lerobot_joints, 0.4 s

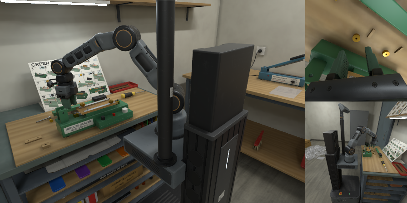R joints -38 29 88 0 63 0, 454 309 102, 0 1 -100, 62 -79 -1, 39. Torso joints 430. Base. Camera -452 576 467, 68 -62 -39, -68 -74 -2
{"j1.pos": -38.0, "j2.pos": 29.1, "j3.pos": 87.8, "j4.pos": 0.5, "j5.pos": 63.0, "j6.pos": -0.4, "grip.pos": 41, "t1.pos": 430.0, "forward.pos": 0.0, "left.pos": 0.0, "turn_left.pos": 0.0}

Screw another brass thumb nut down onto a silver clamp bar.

{"j1.pos": -38.2, "j2.pos": 33.2, "j3.pos": 88.9, "j4.pos": -0.1, "j5.pos": 58.0, "j6.pos": -40.7, "grip.pos": 38, "t1.pos": 430.0, "forward.pos": 0.1, "left.pos": 0.0, "turn_left.pos": 0.0}
